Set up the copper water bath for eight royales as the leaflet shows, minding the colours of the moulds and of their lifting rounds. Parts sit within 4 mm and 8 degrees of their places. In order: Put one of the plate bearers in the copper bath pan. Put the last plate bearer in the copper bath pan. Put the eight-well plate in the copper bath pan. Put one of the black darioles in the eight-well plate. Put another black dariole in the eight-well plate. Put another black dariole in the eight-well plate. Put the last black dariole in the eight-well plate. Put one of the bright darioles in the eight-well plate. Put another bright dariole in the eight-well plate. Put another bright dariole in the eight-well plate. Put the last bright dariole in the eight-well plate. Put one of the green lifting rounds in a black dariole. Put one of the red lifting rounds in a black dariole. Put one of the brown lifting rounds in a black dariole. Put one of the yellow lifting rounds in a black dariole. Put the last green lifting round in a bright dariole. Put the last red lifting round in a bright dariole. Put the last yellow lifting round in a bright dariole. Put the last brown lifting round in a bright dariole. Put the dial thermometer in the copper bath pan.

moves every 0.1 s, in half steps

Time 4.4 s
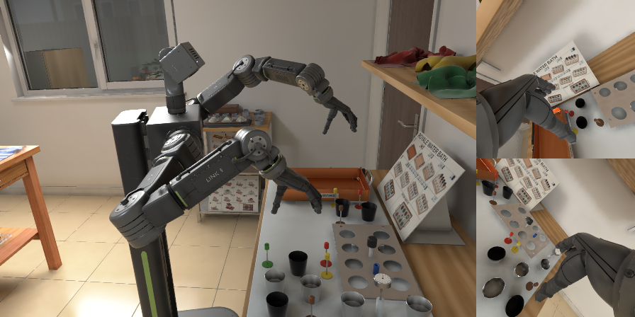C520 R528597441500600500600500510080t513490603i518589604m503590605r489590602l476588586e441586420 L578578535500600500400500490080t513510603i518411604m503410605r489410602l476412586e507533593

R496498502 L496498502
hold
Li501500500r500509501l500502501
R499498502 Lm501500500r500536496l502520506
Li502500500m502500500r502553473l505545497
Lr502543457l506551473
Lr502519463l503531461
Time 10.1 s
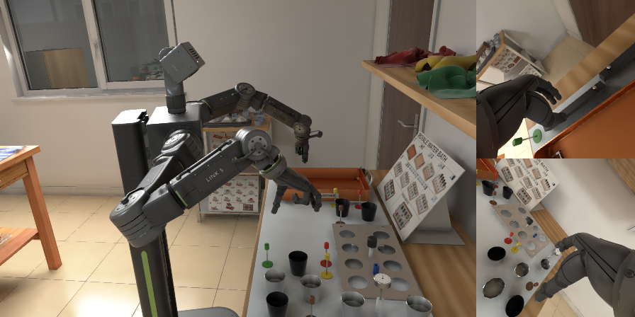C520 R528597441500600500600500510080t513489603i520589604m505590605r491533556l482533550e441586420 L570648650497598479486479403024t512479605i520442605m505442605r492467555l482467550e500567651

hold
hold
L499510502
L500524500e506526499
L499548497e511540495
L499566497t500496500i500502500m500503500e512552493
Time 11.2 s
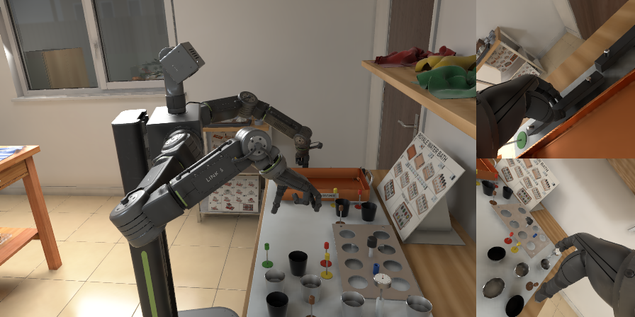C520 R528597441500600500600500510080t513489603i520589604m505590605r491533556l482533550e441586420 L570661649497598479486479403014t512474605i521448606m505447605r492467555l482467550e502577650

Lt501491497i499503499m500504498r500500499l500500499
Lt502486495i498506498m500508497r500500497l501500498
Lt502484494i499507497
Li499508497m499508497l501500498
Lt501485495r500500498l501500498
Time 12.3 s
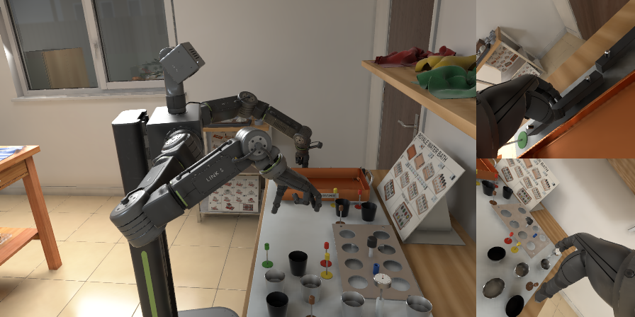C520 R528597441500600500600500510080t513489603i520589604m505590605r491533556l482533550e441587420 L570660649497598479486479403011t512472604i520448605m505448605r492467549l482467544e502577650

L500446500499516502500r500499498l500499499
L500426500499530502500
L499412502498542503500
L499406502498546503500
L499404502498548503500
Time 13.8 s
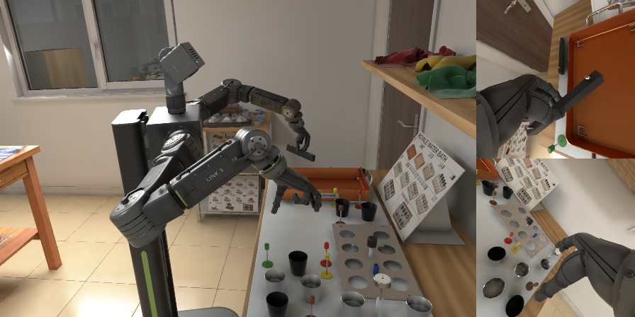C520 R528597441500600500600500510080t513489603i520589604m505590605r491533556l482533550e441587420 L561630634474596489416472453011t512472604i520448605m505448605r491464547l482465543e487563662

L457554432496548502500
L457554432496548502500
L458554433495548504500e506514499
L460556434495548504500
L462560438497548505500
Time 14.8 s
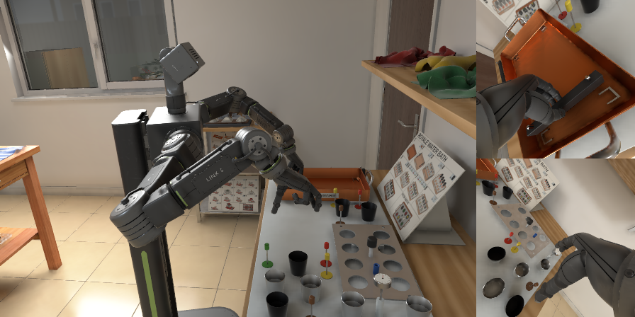C520 R528597441500600500600500510080t513489603i520589604m505590605r491533556l482533550e441587420 L549655615468595504406468511011t512472604i520447605m505448605r491464547l482465543e490572661

hold
hold
hold
Lt500486496i499508498r500499500
hold
hold
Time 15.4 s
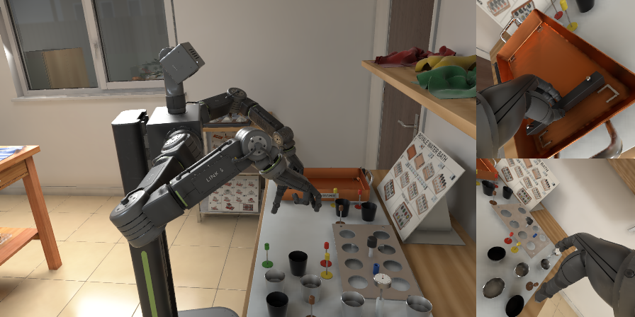C520 R528597441500600500600500510080t513489603i520589604m505590605r491533556l482533550e441587420 L549656615468595504406468513011t512472605i520448605m505448605r491464547l482465543e490573661

hold
L486498503504500501500
L475498505509498501500
L465498505511498502500e485506512
L462500506511498502500
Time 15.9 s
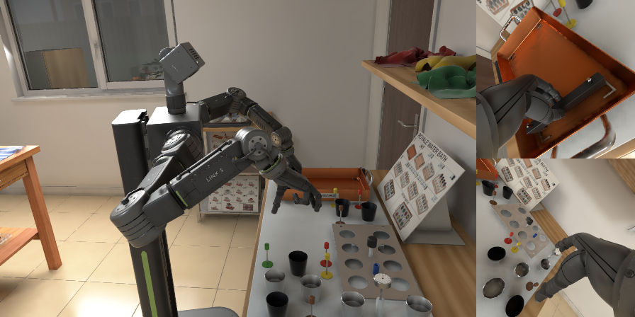C520 R528597441500600500600500510080t513489603i520589604m505590605r491533556l482533550e441587420 L547656615468594507406467512011t511472605i520448605m505448605r491464547l482465543e489573661

L471504504
L483508503
L493512503t502485495
L497512501502500501500
L498508499500500500500
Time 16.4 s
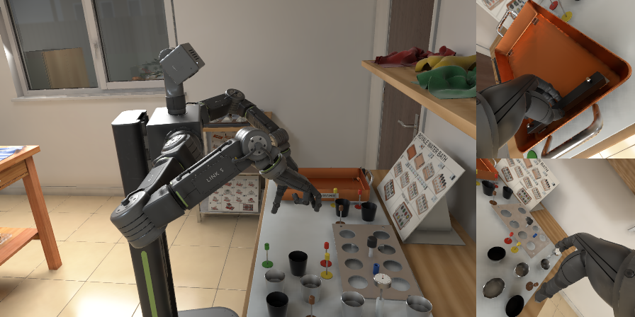C520 R528597441500600500600500510080t513489603i520589604m505590605r491533556l482533550e441587419 L543658616467594510407466510011t511472605i520448605m505447605r491464547l482465543e488575662

L497504498
L498502496497500501500
L498502496
L497502498497500501500
L498502499497500501500
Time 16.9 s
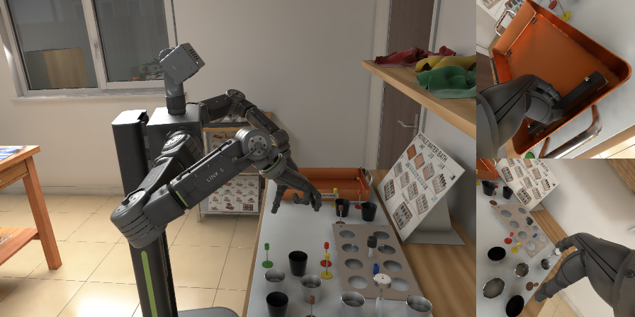C520 R528597441500600500600500510080t513489603i520589604m505590605r491533556l482533550e441587419 L543659615466594509407465510011t511472605i520448605m505447605r491464547l482465543e488575662

L500502500
L503502499
L504502501498500499500t504486495i498508497
L504502501499500497500
L503504499499500494500
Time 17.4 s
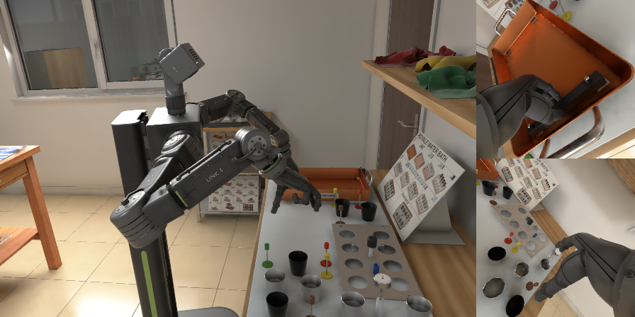C520 R528597441500600500600500510080t513489603i520589604m505590605r491533556l482533550e441587419 L544659615466594508407466511011t512472605i520449605m505448605r491464547l482465543e489576662

L500504500
L497504501499500494500
L494504501499500494500
L496504499499500494500
L497504501
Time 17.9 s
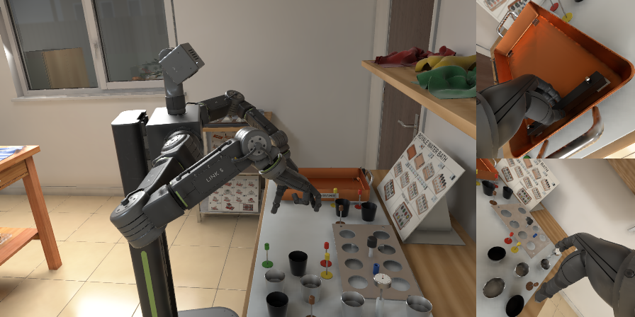C520 R528597441500600500600500510080t513489603i520589604m505590605r491533556l482533550e441587419 L544660615470595507406469511011t512473605i519449605m505449605r491464547l482465543e488576663

hold
Lt503484495i499505498m500506498
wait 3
Lt501492498i500503499m500503499
L502502501t499500500i501500500m500501500
Lt500501500i500499500m500499500
Lt500501500i500498500m500498500
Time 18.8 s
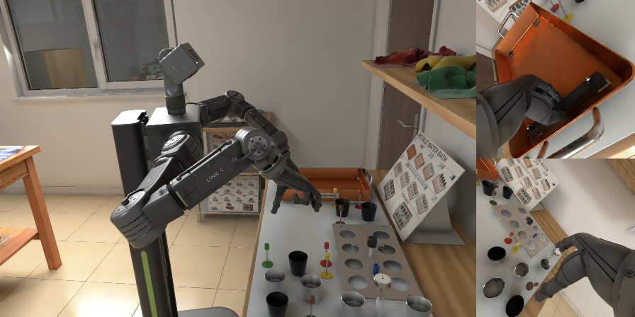C520 R528597441500600500600500510080t513489603i520589604m505590605r491533556l482533550e441587419 L544660615470595507405470511014t511476605i520449605m505449605r491464547l482465543e488577663

L499492502t500501500i499497500m500497500
L497478501t500501499i500497500m500496500
L497454501t501502499
L497432501
L497408501m500499500r500500501l500500501e482458509
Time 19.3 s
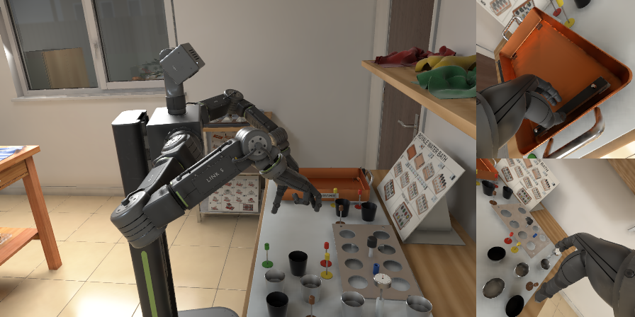C520 R528597441500600500600500510080t513489603i520589604m505590605r491533556l482533550e441587419 L544655615470595507405470511020t512478604i519446605m505445605r491464547l482465543e486574664

L499392502i500499500m500499500r500502503l500501503
L498392499r500502506l500502505
L497402501t501499500i501498500r500501503l500501503
L498424499i501499501r500500502
L499446502r500500502l501500501
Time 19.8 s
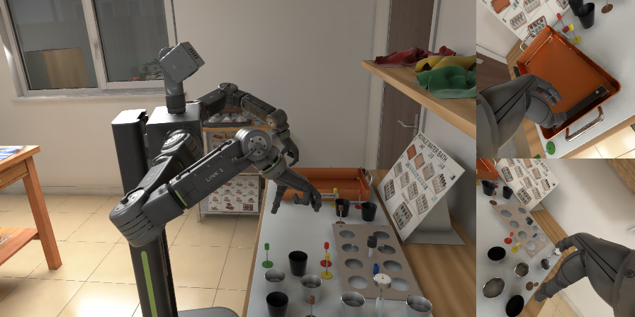C520 R528597441500600500600500510080t513489603i520589604m505590605r491533556l482533550e441586420 L544635615471595507405470511022t513478604i520444605m505444605r491465552l481467547e482567666

L499470502
hold
Lr500500502l500500501
L497498501l500500501
Ll500500501
Lr500501501l500500501
hold
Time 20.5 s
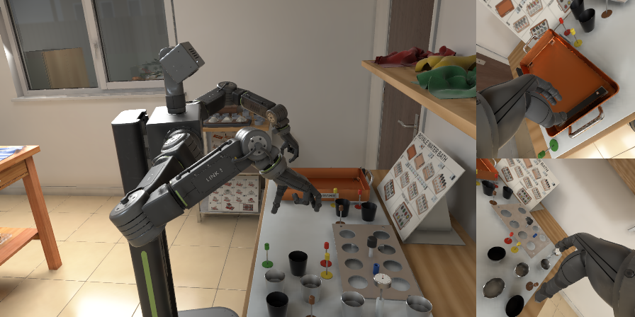C520 R528597441500600500600500510080t513489603i520589604m505590605r491533556l482533550e441586420 L544631615470595507405470511021t513478604i520444606m505444605r492466556l482467549e481566666

hold
Ll501500501 B501501503
B502506513
B504512528
B506519542
B508524554
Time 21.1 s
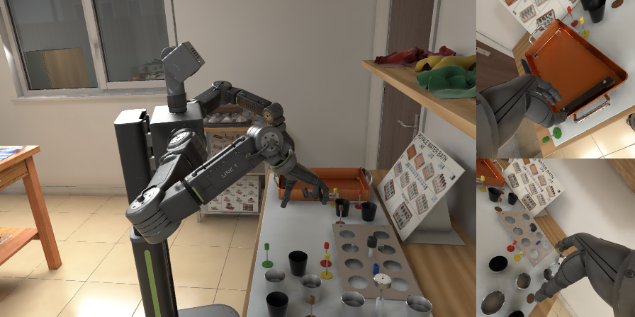C520 R537597452500600501599500517080t513489603i520589604m505590605r491533556l482533550e451586425 L540631627470595505405470504021t513478604i520444606m505444605r492467556l482467550e473566674

B509529564
B510531571
B510533575
B510533575
B510533573
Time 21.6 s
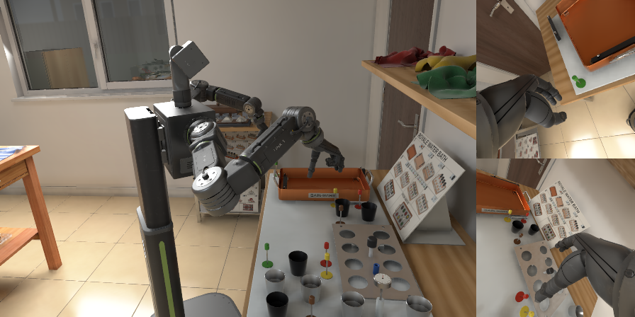C520 R559597500500600500591500542080t513489603i520589604m505590605r491533556l482533550e483586451 L518631670469595497407470480021t513478604i520444606m505444605r492467556l482467550e442566697

B509530567
B508526559
B507521548
B505515534
B503508519
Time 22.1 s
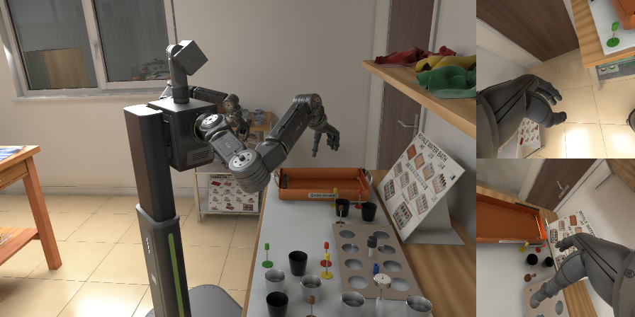C520 R567597540500600500581500559080t513489603i520589604m505590605r491533556l482533550e503586476 L493631698471595491413470462021t513478604i520444606m505444605r492467556l482467550e413566709

B502503509
B505502512
B511504525
B518506540
B524509553
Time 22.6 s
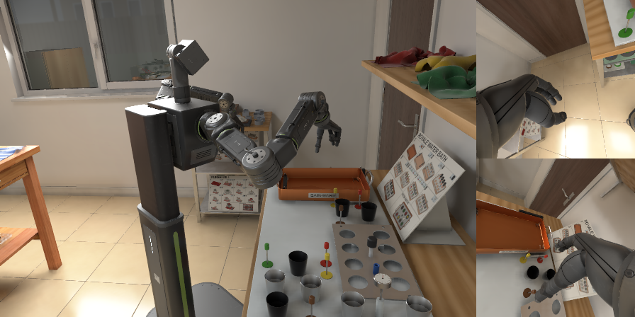C520 R573597553500600501576500565080t513489603i520589604m505590605r491533556l482533550e514586487 L486631705472595489416470455021t513478604i520444606m505444605r492467556l482467550e406566712

B529511563
B531512570
B532513574
B533513575
B532513573
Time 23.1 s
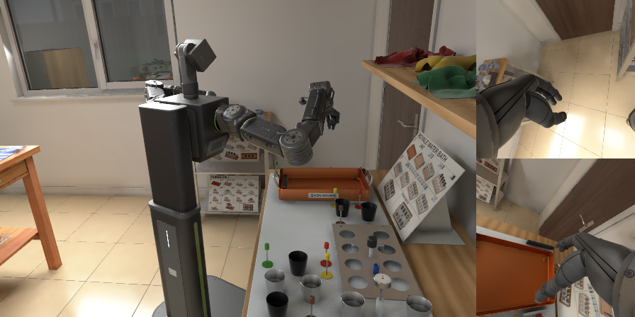C520 R583597606500600500557500582080t513489603i520589604m505590605r491533556l482533550e543586526 L461631732475595482430470435021t513478604i520444606m505444605r492467556l482467550e382566717

B530512568
B526511560
B522508549
B516506535
B509503521
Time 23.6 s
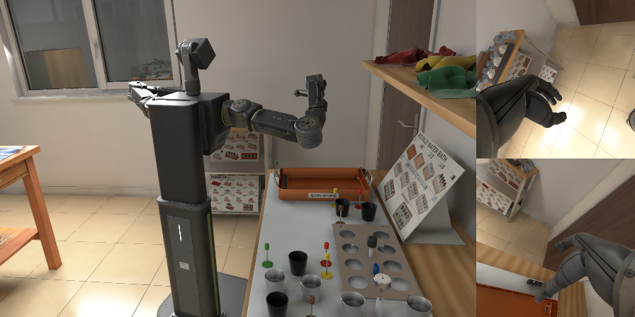C520 R581597649500600499539501592080t513489603i520589604m505590605r491533556l482533550e558586562 L437631747480595477445470422021t513478604i520444606m505444605r492467556l482467550e362566716

hold
hold
hold
hold
R498500503
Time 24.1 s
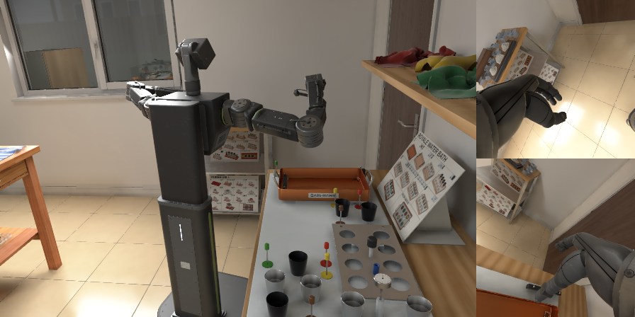C520 R581597651500600500538500592080t513489603i520589604m505590605r491533556l482533550e559586564 L435631747480595477446470422021t513478604i520444606m505444605r492467556l482467550e361566716

hold
hold
hold
hold
hold
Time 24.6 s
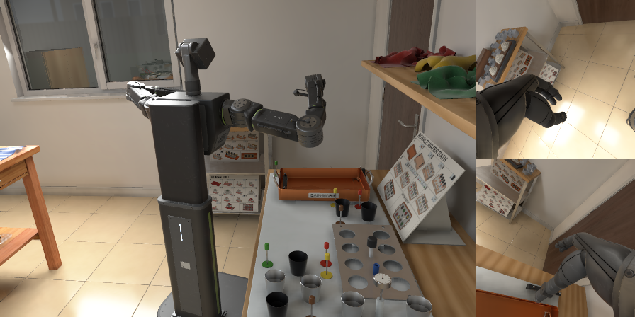C520 R581597651500600500538500592080t513489603i520589604m505590605r491533556l482533550e559586564 L435631747480595477446470422021t513478604i520444606m505444605r492467556l482467550e361566716

hold
hold
R496502502500498500500
R494508508499494504500
R491516520500488507500e512504518
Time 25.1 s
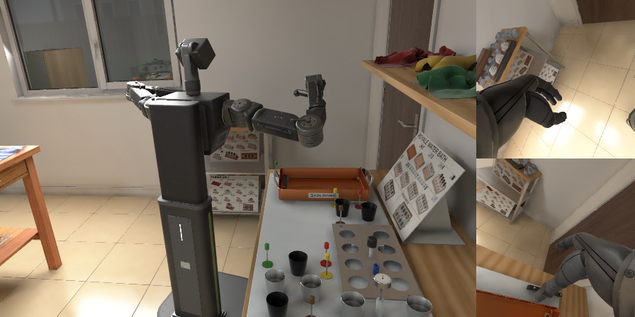C520 R581598652499600500537501593080t513489603i520589604m505590605r491533556l482533550e559586564 L435631747480595477446470422021t513478604i520444606m505444605r492467556l482467550e361566716

R488526533501482513500e516508523
R484536545502476516500e520510531
R481544553500470517500e525510538
R477550559499466519500e530504549
R475554565499464519500e532500556
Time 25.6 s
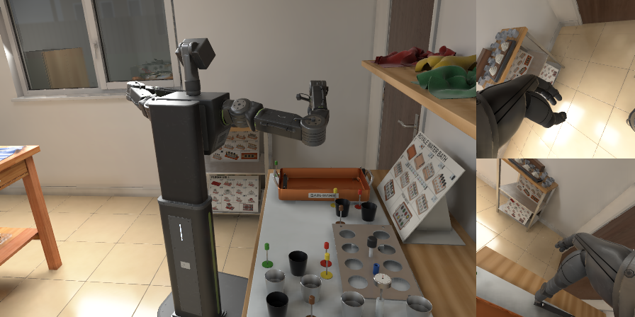C520 R577606662487599498518504598080t513489603i520589604m505590605r491533556l482533550e563588571 L435631747480595477446470422021t513478604i520444606m505444605r492467556l482467550e361566716

R475558565498464521500e531496555
R478562565498464518500e531486557
R485564558496468517500e528480555
R494566549497470512500e526468554
R509566537494476508500e522462549 Le503500502
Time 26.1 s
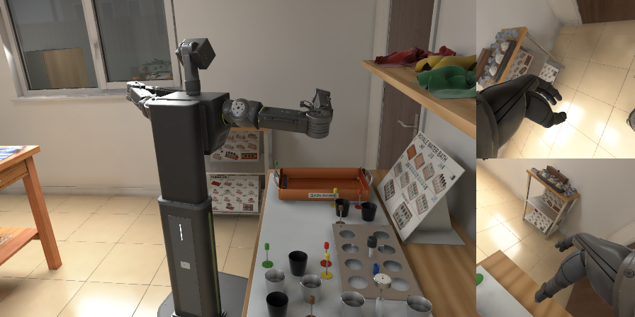C520 R574619674477597490494508599080t513489603i520589604m505590605r491533556l482533550e570585582 L435631747480595477446470422021t513478604i520444606m505444605r492467556l482467550e361566716

R524566521493482503500
R544560506494490498500
R564556488493496493500e509456526
R581548470493502488500
R595540453491508484500
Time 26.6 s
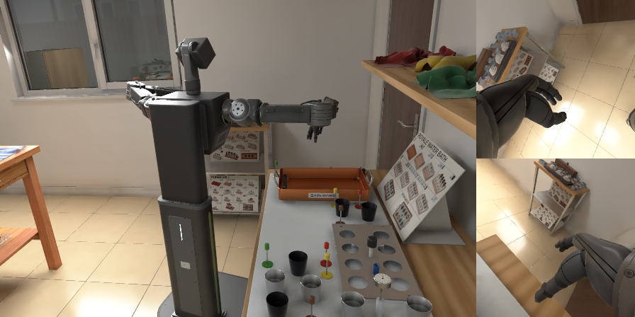C520 R585631673479597484488514598080t513489603i520589604m505590605r491533556l482533550e572577589 L435631747480595477446470422021t513478604i520444606m505444605r492467556l482467550e361565716

R603530437493512481500e490576483
R608520426493516478500
R604512418493516478500
R597506414492518480500
R588500412492518480500
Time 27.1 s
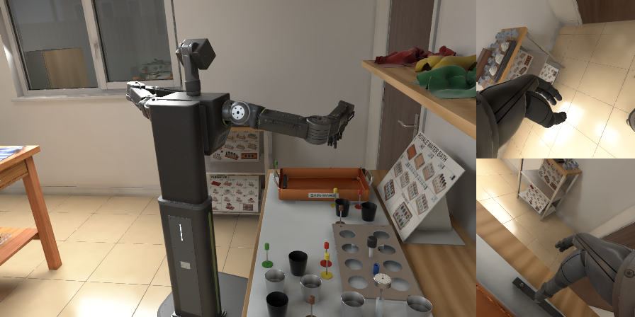C520 R607634658490598482501518598080t513489603i520589604m505590605r491533556l482533550e570591584 L435631747480595477446470422021t513478604i520444606m505444605r492467556l482467550e361566715

R575496418493516481500
R560492429494514484500
R543492447496510488500
R525494466
R512496482
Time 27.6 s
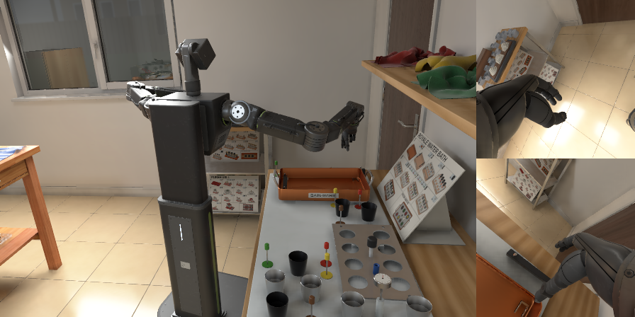C520 R617634647497598480510520597080t513489603i520589604m505590605r491533556l482533550e567597581 L435631747480595477446470422021t513478604i520444606m505444605r492467556l482467550e361566716

hold
R499496497498502499500
R497496498
hold
hold
hold
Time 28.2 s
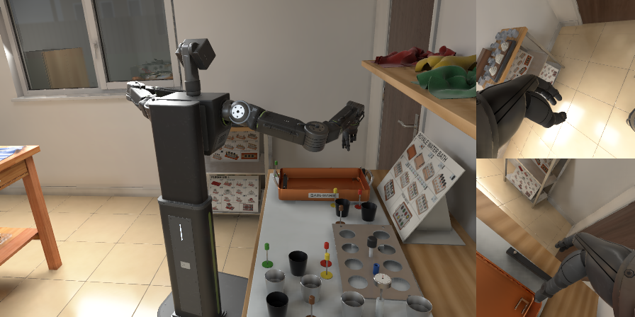C520 R618633646497598479511521597080t513489603i520589604m505590605r491533556l482533550e567597581 L435631747480595477446470422021t513478604i520444606m505444605r492467556l482467550e361566716

hold
hold
hold
hold
R495496497
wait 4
L498496499
R498500499e500492500 L498490499e502492501
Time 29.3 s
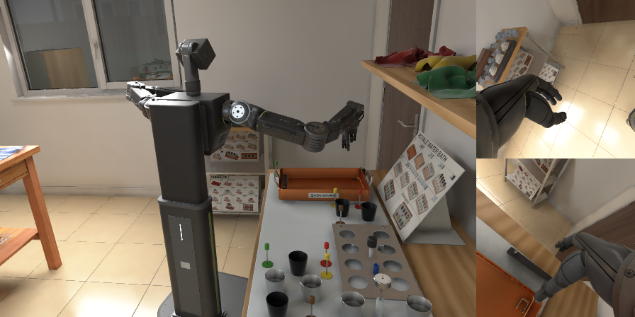C520 R617633646497598479511521597080t513489603i520589604m505590605r491533556l482533550e567597581 L435631747480595477446470422021t513478604i520444606m505444605r492467556l482467550e361566716

Re500486500 L498482499e502482501
Re497480501 L497474498e502474501
Re497474501 L497466498e502466501
Re496468499 L497458498e502458501
Re496464499 L498452499e502452501
